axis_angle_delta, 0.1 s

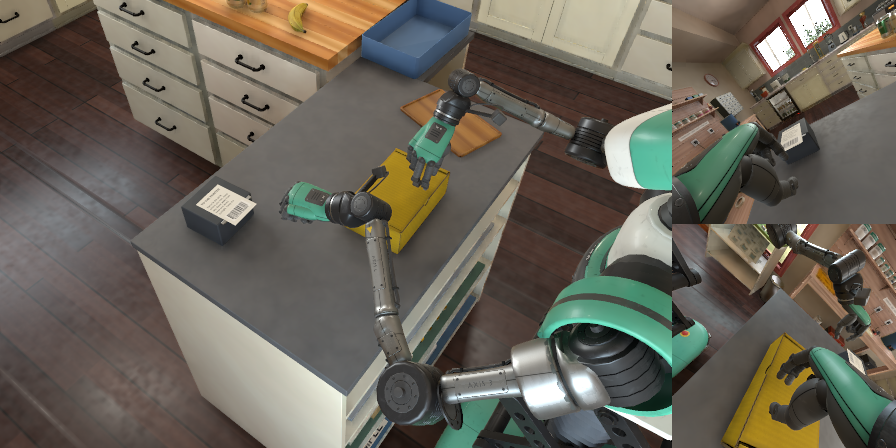R 497 -144 969, 6 -2 -100, 2 100 -2, 33, tips 15 23 125, 24 71 126, 6 70 125, -10 40 66, -21 39 60. L 661 132 989, 46 0 -89, -88 -18 -45, 16, tips 15 -24 124, 16 -66 125, 6 -44 74, -10 -41 66, -22 -39 59. Base. Camera 125 715 1871, 39 -52 -76, -81 -59 0

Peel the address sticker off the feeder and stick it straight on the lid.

right position: 0.0 0.0 0.0; gripper: 3.4; thumb: 0.0 0.0 0.0; index: 0.0 0.0 0.0; middle: 0.0 0.0 0.0; ring: 0.0 0.0 0.0; little: 0.0 0.0 0.0
left position: 2.9 2.1 -0.6; rotation: 0.13 -0.96 0.25 9.0; gripper: 1.1; thumb: 0.0 -0.4 0.0; index: 0.0 0.0 0.0; middle: 0.0 0.0 0.1; ring: 0.0 0.1 0.0; little: 0.0 0.0 0.0
base: 0.0 0.0 0.0
